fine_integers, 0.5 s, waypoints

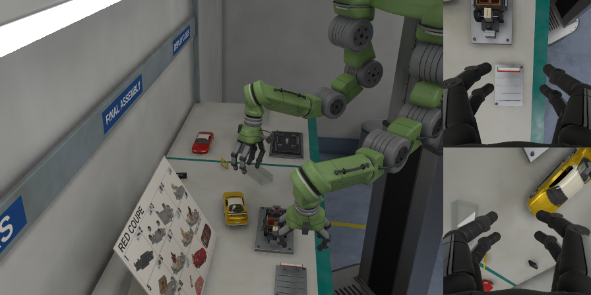R 473 -157 113, 13 4 -99, 88 46 14, 56, tips 18 -36 146, 18 36 147, -18 36 147, -18 -36 147. L 513 279 122, -20 -34 -92, -87 49 0, 75, tips 18 46 147, 18 -46 147, -18 -46 147, -18 46 147. Base. Camera 1076 1126 875, -33 -83 -44, -93 37 0
47298,-15730,11322,15839,25999,1573,5607,1836,-3587,14629,1842,3619,14675,-1842,3603,14693,-1842,-3589,14653,51322,27907,12200,13975,-24007,2788,7547,1842,4567,14665,1842,-4580,14675,-1842,-4599,14700,-1842,4609,14691,0,0,0

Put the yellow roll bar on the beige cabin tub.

47597,-23159,11214,22935,19721,3117,5644,1836,-3609,14632,1842,3652,14678,-1842,3637,14697,-1842,-3622,14657,51324,27893,12205,13981,-24016,2774,7562,1842,4553,14662,1842,-4565,14669,-1842,-4636,14700,-1842,4645,14691,0,0,0
